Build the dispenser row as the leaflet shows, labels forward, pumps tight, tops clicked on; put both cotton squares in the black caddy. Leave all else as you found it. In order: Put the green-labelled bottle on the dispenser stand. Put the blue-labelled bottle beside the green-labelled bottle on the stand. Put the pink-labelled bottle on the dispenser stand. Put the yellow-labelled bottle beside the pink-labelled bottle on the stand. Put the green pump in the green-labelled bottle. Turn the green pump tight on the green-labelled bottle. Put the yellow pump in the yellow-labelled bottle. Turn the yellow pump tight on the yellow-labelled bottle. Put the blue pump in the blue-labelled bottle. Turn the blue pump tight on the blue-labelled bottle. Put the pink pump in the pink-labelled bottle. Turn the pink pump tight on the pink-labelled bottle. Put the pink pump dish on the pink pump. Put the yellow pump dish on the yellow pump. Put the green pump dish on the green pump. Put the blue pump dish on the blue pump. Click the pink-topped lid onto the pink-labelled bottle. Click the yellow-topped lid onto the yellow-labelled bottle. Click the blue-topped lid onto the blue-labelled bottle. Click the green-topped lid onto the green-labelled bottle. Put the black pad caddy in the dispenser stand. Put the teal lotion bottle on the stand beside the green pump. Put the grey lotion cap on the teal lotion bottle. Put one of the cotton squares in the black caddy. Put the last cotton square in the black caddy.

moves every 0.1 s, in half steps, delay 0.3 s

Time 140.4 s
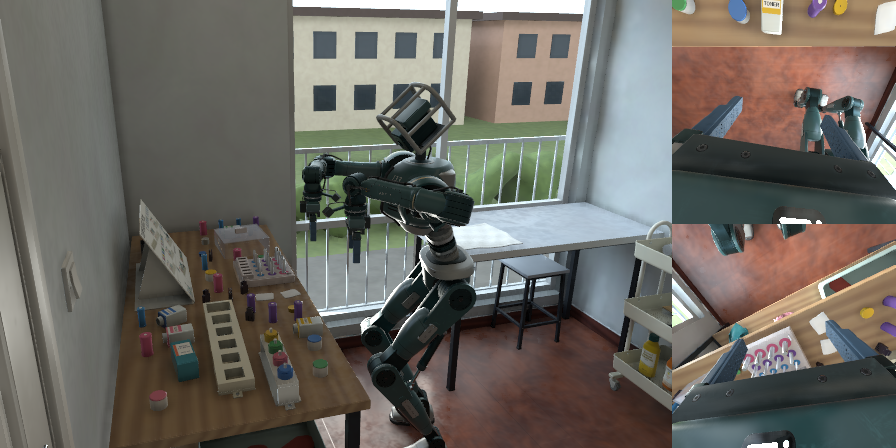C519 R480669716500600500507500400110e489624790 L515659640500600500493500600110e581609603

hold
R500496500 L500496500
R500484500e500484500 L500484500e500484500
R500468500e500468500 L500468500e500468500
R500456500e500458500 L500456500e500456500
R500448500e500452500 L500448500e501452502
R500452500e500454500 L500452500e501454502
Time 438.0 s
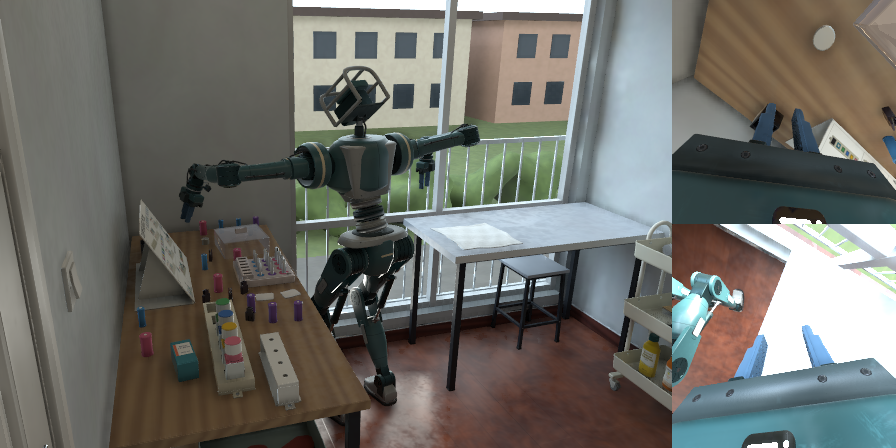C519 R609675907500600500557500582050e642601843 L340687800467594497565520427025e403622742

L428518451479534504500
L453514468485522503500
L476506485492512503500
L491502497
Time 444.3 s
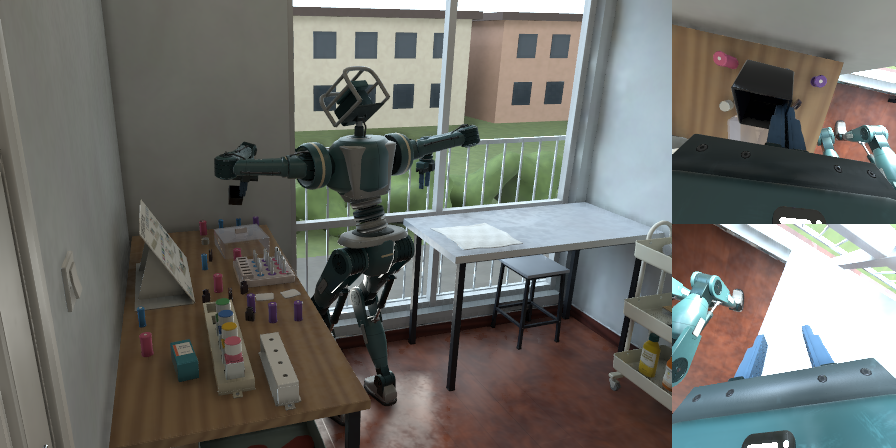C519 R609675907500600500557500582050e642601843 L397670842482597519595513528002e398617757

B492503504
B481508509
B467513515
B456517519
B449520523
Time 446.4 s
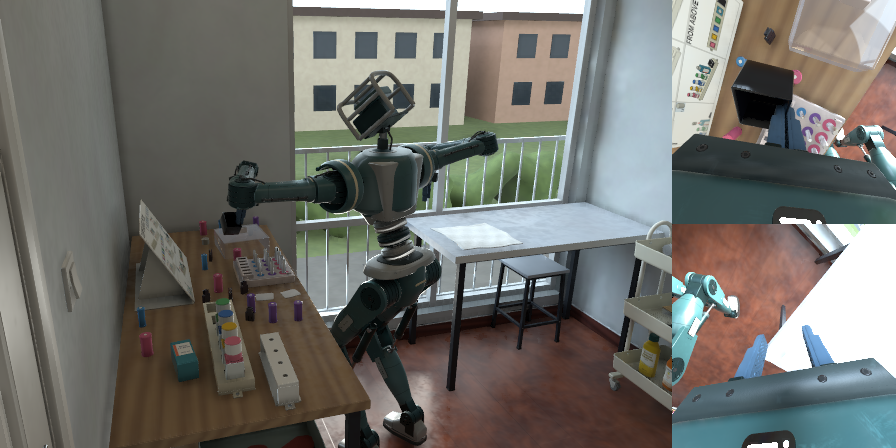C519 R603675854500600500538500592050e650601798 L410670746478597514587513547002e429617663

B482511509
B493504504
B494505504
B486511508
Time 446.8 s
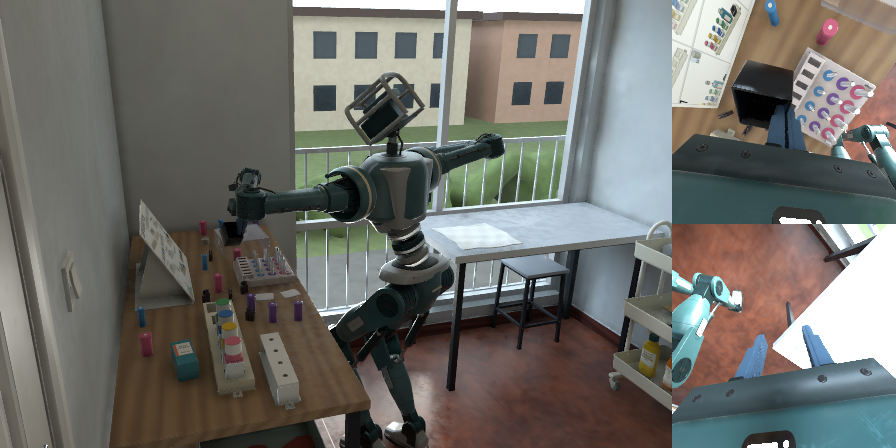C519 R602674836500600500532499595050e651601784 L416669715477597513584513553002e440617636

B475519513
B466525518
B460529521
B458532522
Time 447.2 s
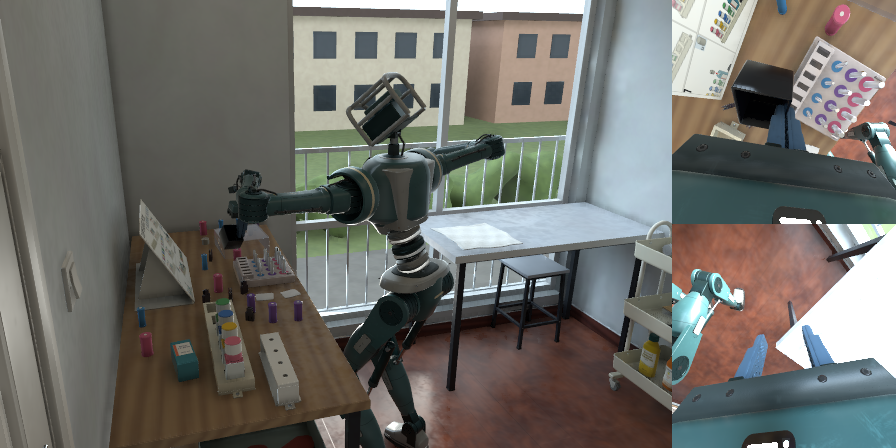C519 R601675832500600500530500595050e652601781 L418670708477597511583513554002e442617629

B458532522
B460530521
B465526519
B472521516
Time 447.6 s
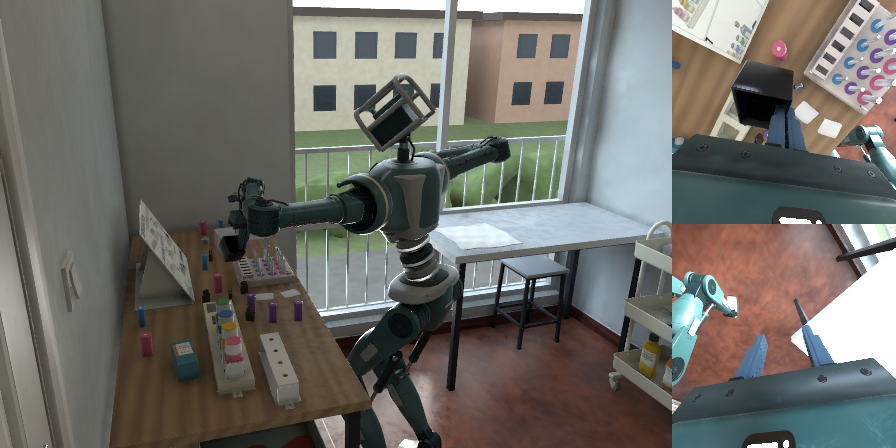C519 R599675813500600500524500597050e652601767 L424670678477597510579513559002e453617603

B480514511
B490507505
L499500503
hold
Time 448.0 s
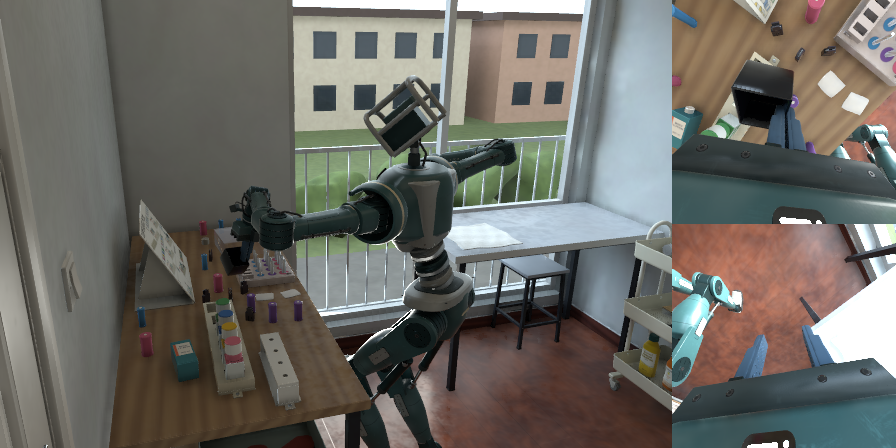C519 R598675799500600500519500598050e654601754 L430670655476597509576513563002e464617578

hold
hold
hold
hold
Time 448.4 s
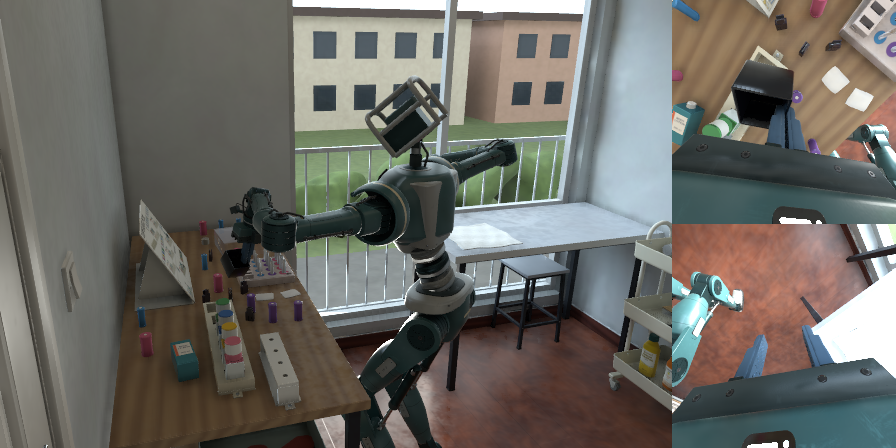C519 R597675797500600500518500598050e654601752 L431670652476597509576513564002e466617574

L493506497495514503500
L487512494489530505500
L478522493481550508500
L471528488473568510500
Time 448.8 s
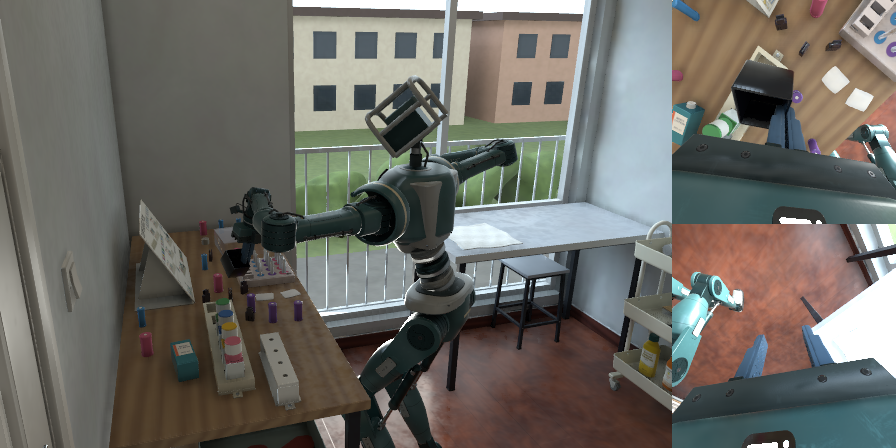C519 R598675797500600500518500598050e654601752 L431670652476597509577513563002e466617574

L464532485467580512500
L461536485463586512500
L462536486462588511500e493502512
L465532487462584508500e491496515
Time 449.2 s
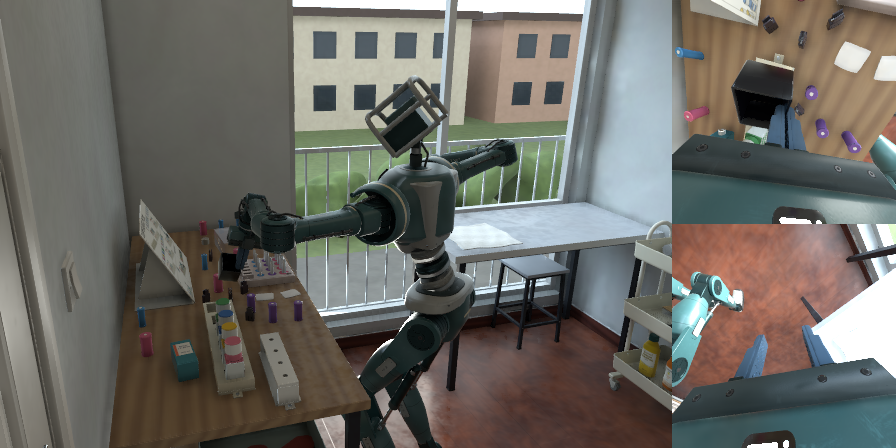C519 R598675797500600500518500598050e654601752 L425675649472596504594526523002e465618575

L464532485460584504500
L461536485457586504500
L461538485456586502500
L465532487460578500500
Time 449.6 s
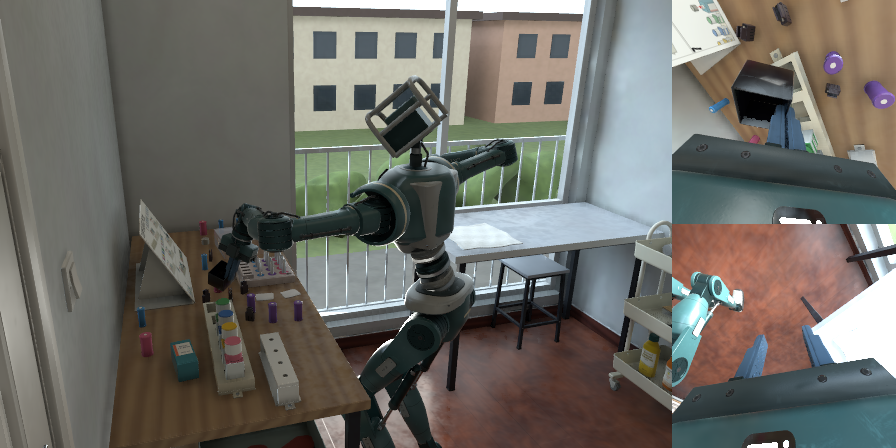C519 R598675797500600500518500598050e654601752 L417683646466594496584528455002e463619578

L475524490467560500500
L484518494478540500500
L492512495488520500500
L497506499
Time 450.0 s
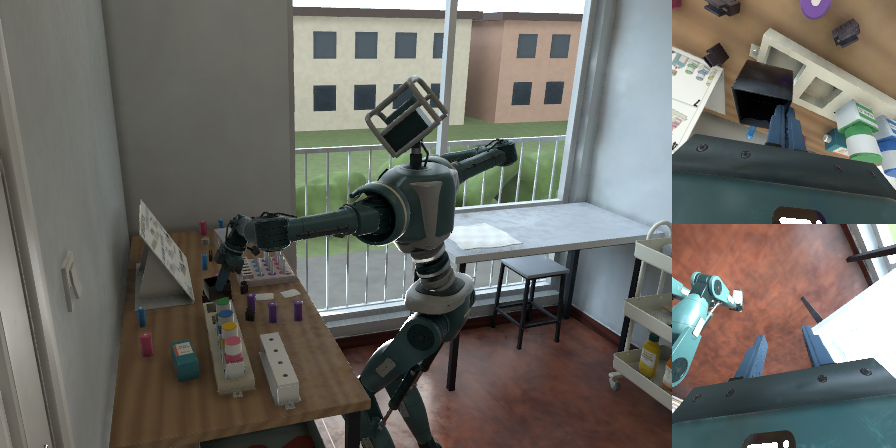C519 R598675797500600500518500598050e654601752 L410690643462592490547509412002e461620582

hold
L500500500
hold
L500500500
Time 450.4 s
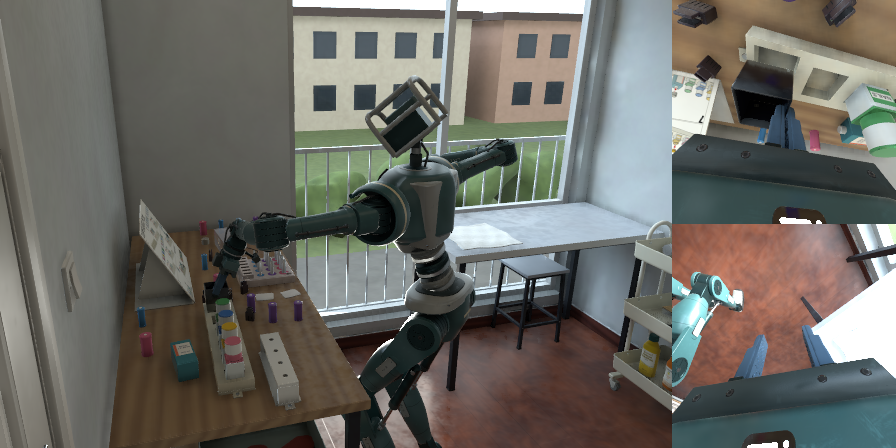C519 R598675797500600500518500598050e654601752 L408693642459590487529500404002e460621583

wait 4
L499500503
hold
hold
hold
L502506499503500493500
L503512498504502488500
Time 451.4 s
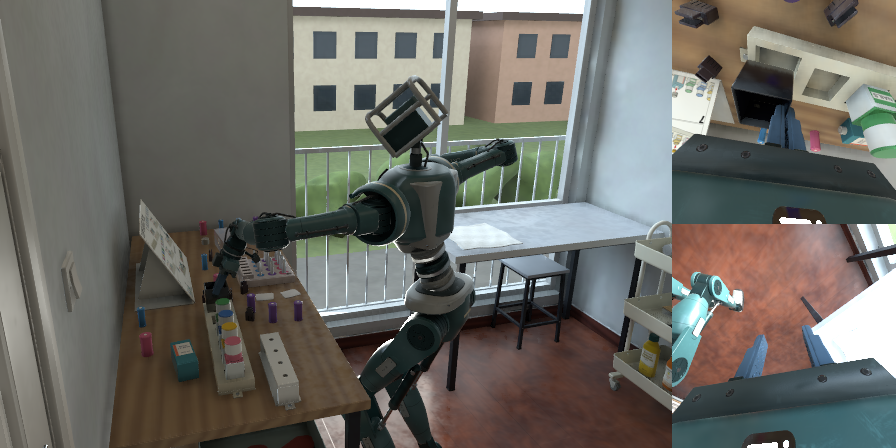C519 R598675797500600500518500598050e654601752 L408693643459590487529500404002e460621584

L504516495504502488500e498498501
L505518497504502488500
L503516498505500490500
L502514499503500493500
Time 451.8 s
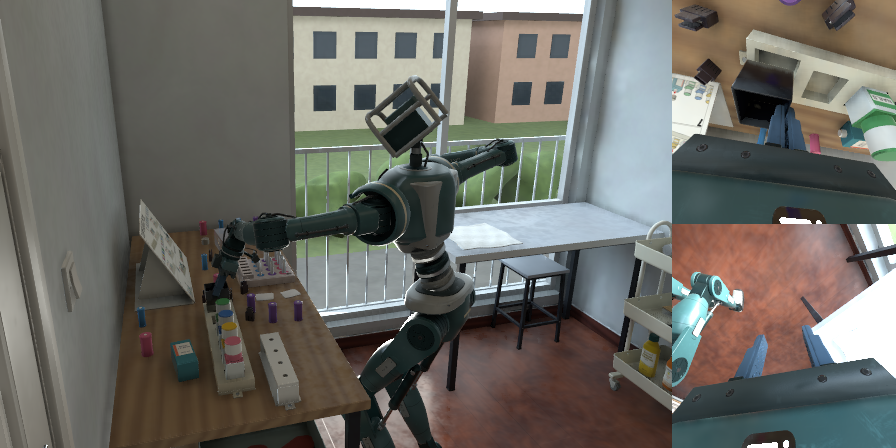C519 R598675797500600500518500598050e654601752 L408694642463592489529500404002e460621584

L499512498
L499510498
L496506498
L493506497
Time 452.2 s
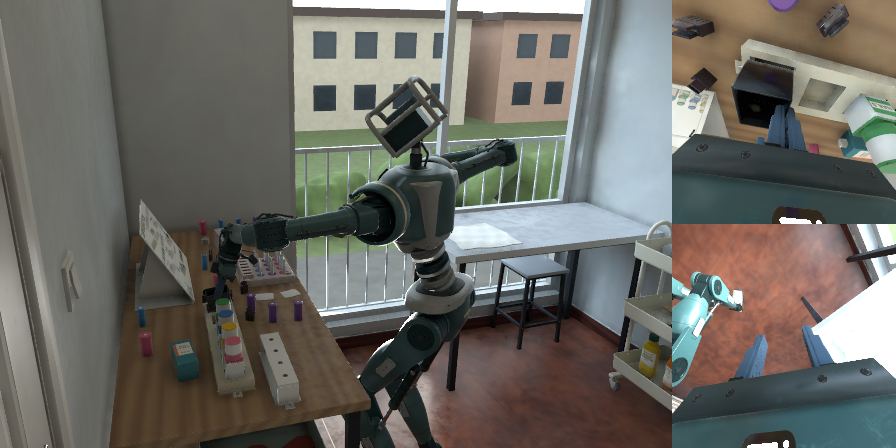C519 R598675797500600500518500598050e654601752 L409697642470595492529501404002e460621584

L494508499497500499500
L499510498497500502500
L501512497496500505500
L502514499496500505500
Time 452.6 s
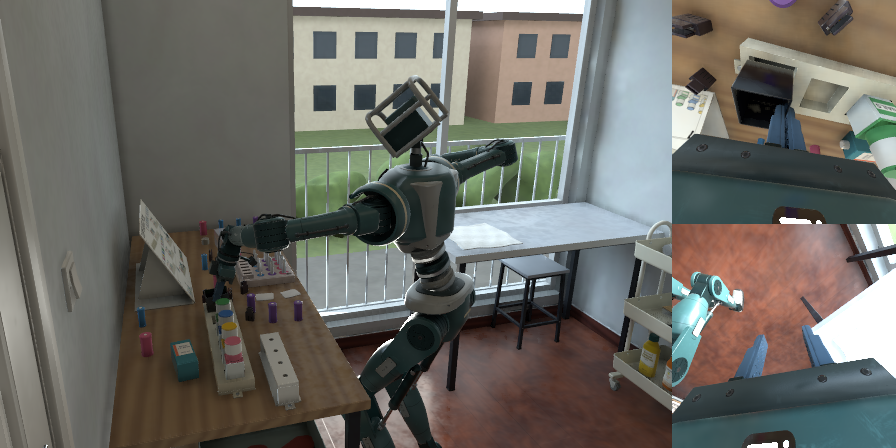C519 R598675797500600500518500598050e654601752 L408698642470595492528501404002e460622584

L503518498495500508500
L504522500494500509500
L504526500494500506500
L504532500494500502500
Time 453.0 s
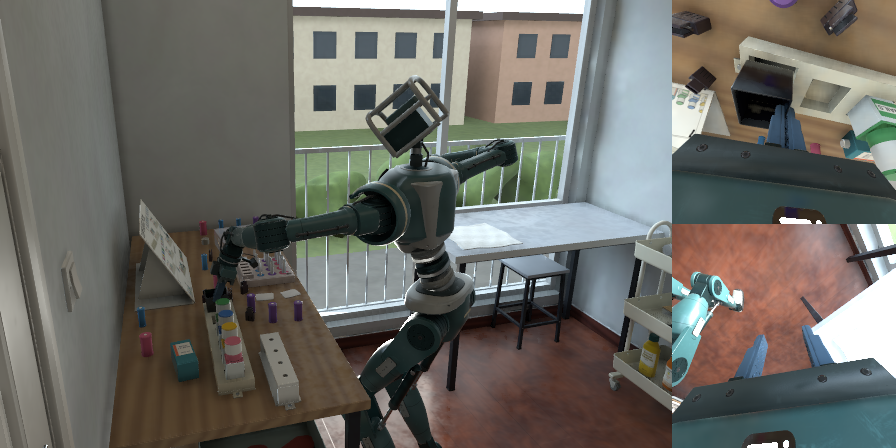C519 R598675797500600500518500598050e654601752 L408699642465593491528502404002e460622584

L503536498
L502534496
hold
hold
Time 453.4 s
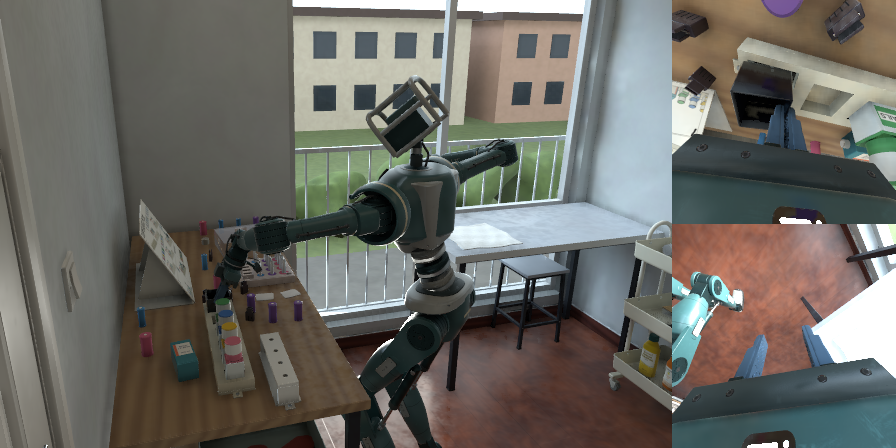C519 R598675797500600500518500598050e654601752 L409701642459591491529503404004e460623584

hold
L501510502
L501502502
L501488502
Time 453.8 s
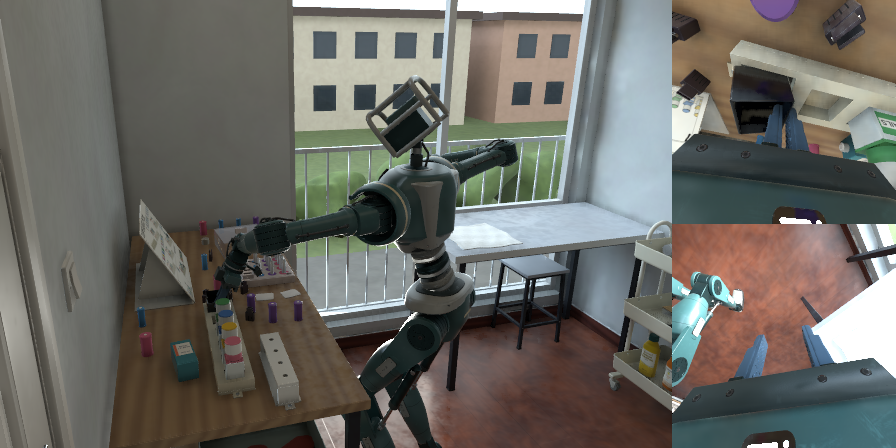C519 R598675797500600500518500598050e654601752 L409703641459591490529503404007e460624584

L503476501
L504470495
L499464498
L500468500
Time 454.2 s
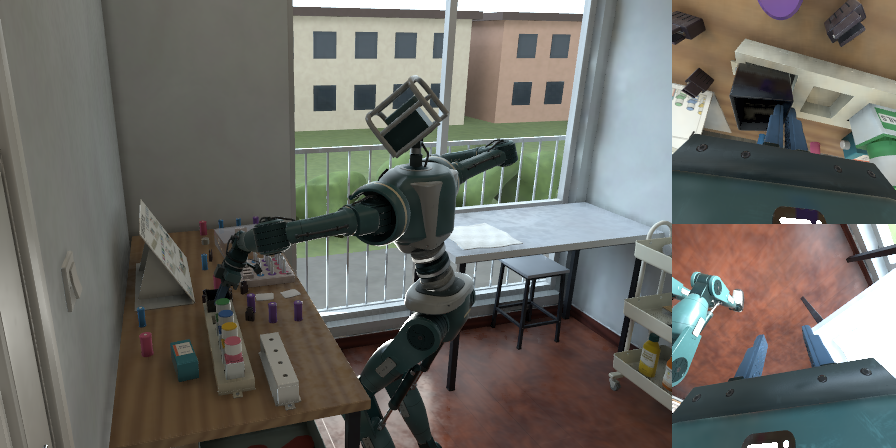C519 R598675797500600500518500598050e654601752 L409701642459591490528503404004e460623584

L500480500
hold
hold
L500502500
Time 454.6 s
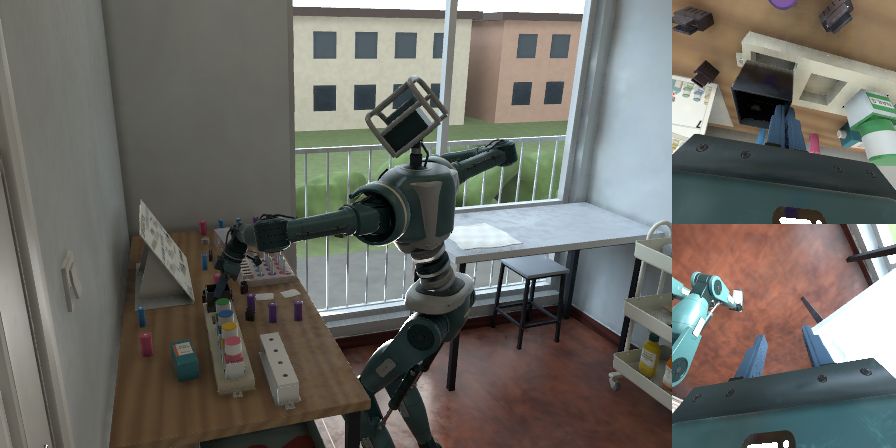C519 R598675797500600500518500598050e654601752 L409694642460591488528500404002e461621583

hold
hold
hold
hold
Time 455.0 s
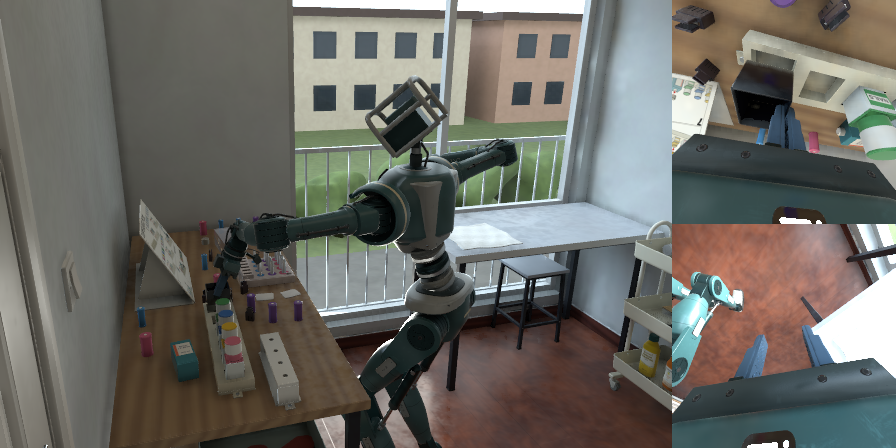C519 R598675797500600500518500598050e654601752 L409693642460591488529500404002e461621582

L500506500502500496500
L500510500503500491500
L499516498504500488500e496496505
L497518499505502485500
L497516499
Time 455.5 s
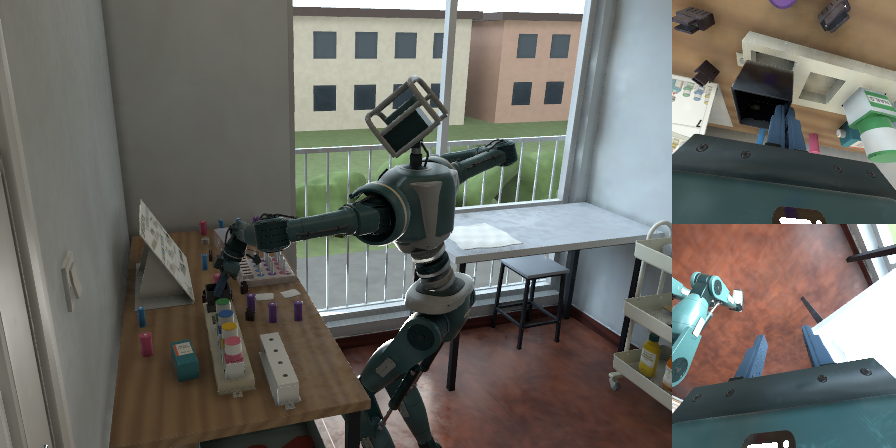C519 R598675797500600500518500598050e654601752 L409694642462592489529500404002e461621582

L499512498501500494500
L499510498
L497508499
L494506499
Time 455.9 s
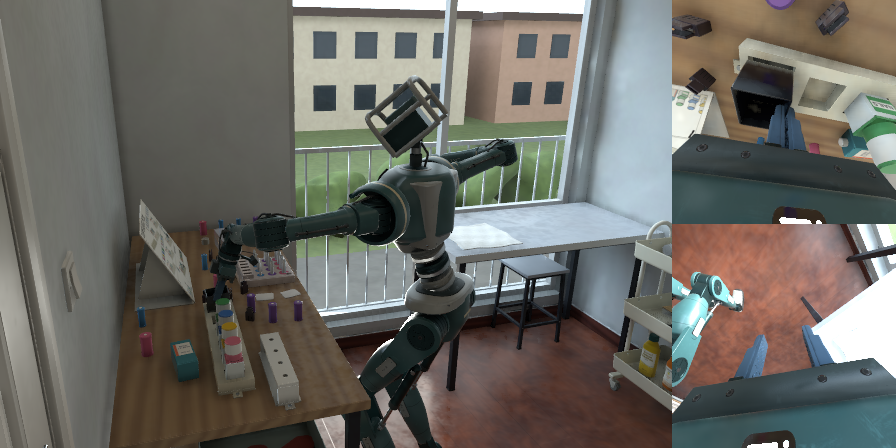C519 R598675797500600500518500598050e654601752 L409698641469595491528500404002e460621584

L494504499
L496504498499500503500
L497504499499500506500
L497506499498500508500
